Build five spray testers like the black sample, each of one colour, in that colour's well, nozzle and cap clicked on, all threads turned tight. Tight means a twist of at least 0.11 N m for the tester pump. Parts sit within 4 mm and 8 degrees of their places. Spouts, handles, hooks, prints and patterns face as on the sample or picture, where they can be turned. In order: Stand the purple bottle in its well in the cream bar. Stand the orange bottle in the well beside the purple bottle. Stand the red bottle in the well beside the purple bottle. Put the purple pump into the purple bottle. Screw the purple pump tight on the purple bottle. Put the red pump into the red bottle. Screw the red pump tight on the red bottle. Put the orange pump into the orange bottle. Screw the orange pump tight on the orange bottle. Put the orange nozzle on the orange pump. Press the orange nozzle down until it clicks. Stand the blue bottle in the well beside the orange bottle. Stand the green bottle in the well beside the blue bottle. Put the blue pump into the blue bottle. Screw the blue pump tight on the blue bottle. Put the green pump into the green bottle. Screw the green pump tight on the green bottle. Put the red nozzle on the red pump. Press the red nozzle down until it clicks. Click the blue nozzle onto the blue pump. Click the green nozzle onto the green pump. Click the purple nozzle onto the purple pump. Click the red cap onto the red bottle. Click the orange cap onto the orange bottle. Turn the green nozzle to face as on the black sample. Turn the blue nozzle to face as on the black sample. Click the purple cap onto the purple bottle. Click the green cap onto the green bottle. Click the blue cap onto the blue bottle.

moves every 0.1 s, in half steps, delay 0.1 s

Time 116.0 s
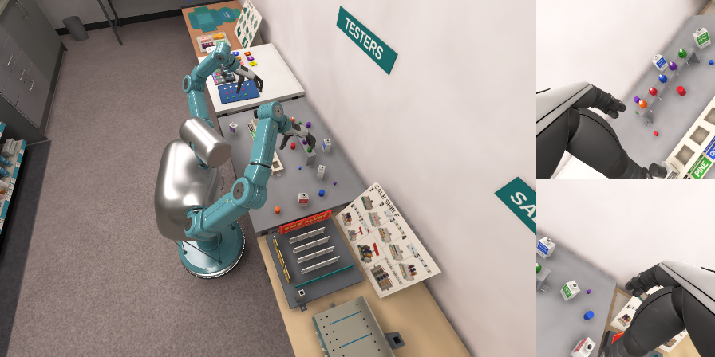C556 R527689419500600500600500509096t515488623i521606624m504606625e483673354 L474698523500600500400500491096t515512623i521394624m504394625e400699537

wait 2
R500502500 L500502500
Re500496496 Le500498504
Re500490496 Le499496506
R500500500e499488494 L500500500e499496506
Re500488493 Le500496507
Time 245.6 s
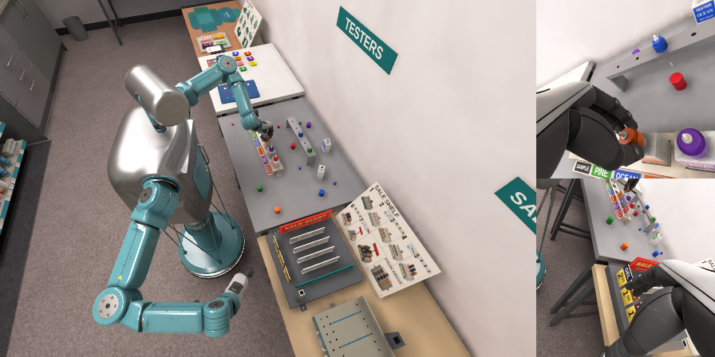C556 R473731292500600500543500590096t515488623i521606624m504606625e396687275 L496751490503600500444501417019t515470625i524436625m506435625e449671526

L500502500
hold
L500500500
hold
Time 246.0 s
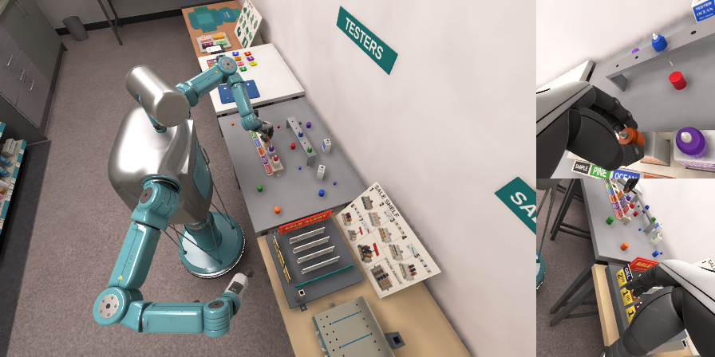C556 R473731292500600500543500590096t515488623i521606624m504606625e396687275 L496752490503600500444501417019t515469625i524436625m506435625e449672526

L500500500500506500500
L500500500500532500500
L500502500500562500500e444508540
L499502502497588501500e412518553
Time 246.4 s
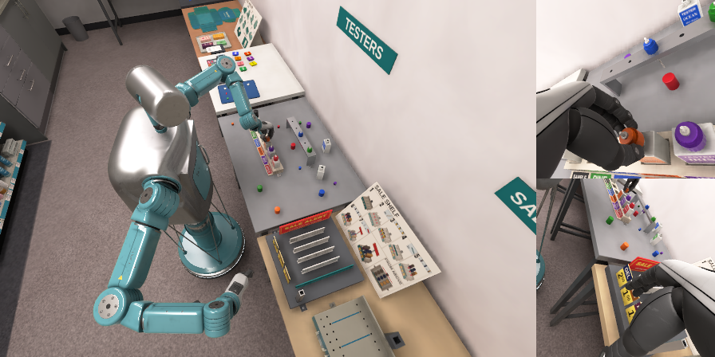C556 R473731292500600500543500590096t515488623i521606624m504606625e396687275 L496752490502600499431501427019t515469625i524436625m506435625e447671528

L498502503497604501500
L499502502498608499500
L497504501500606500500
L497504501500592500500
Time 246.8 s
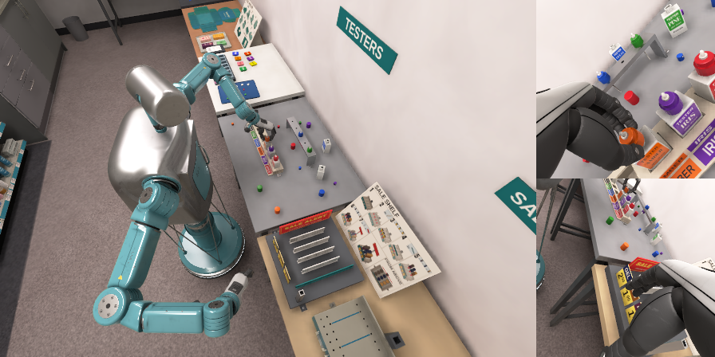C556 R473731292500600500543500590096t515488623i521606624m504606625e396688275 L496752490501600498400500493019t515469625i524436625m506435625e428673538

L499504502497576501500e480492506
L501502503497562501500
L501502503498552499500e500498500
L501502503500546500500e503508499
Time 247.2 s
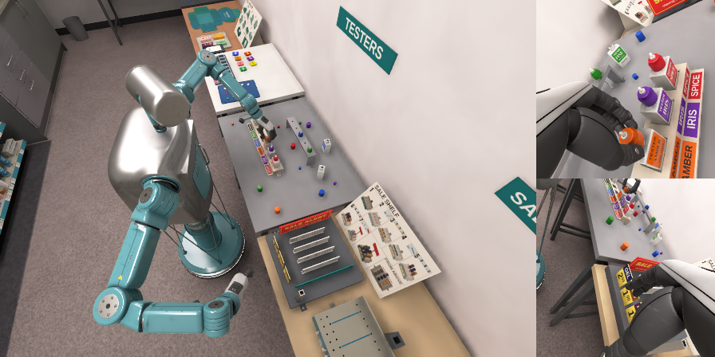C556 R473731292500600500543500590096t515488623i521606624m504606625e396687275 L496752491500600497411501545019t515470625i524436625m506435625e422671540

L500502500500544500500e503516499
L502502501500550500500e509522496
L501504503501560503500
L500504500501570503500
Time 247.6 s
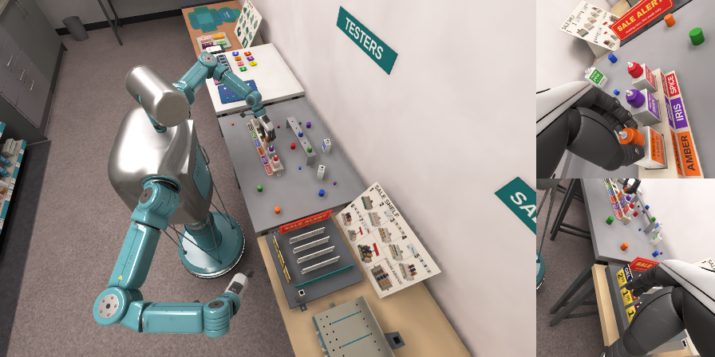C556 R473731292500600500543500590096t515488623i521606624m504606625e396687275 L496752491499600498432501573019t515469625i524436625m506435625e423674540

L500504500500586500500
L502502501498602499500
L500504500500610500500
L501504498500614500500e594514444
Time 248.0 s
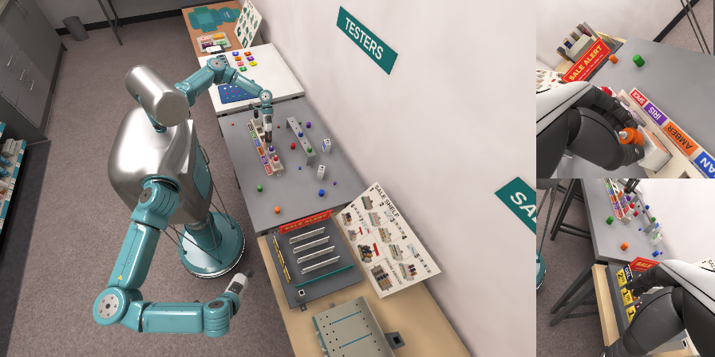C556 R473731292500600500543500590096t515488623i521606624m504606625e396687275 L496752491498600498491501600019t515469625i524436625m506435625e433678535

L501504498502616501500
L501502498502612501500
L500502500502600501500e567502438
L502502501502582501500
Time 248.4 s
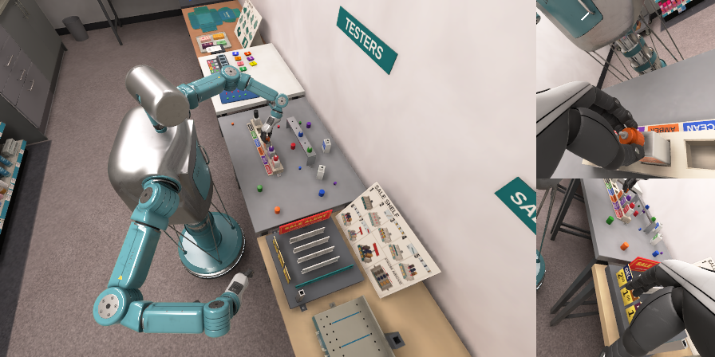C556 R473731292500600500543500590096t515488623i521606624m504606625e396687275 L496752491497600500566502575019t515470625i524436625m506435625e451681523

L502502501504548500500
L500502500503518499500
hold
L501502503
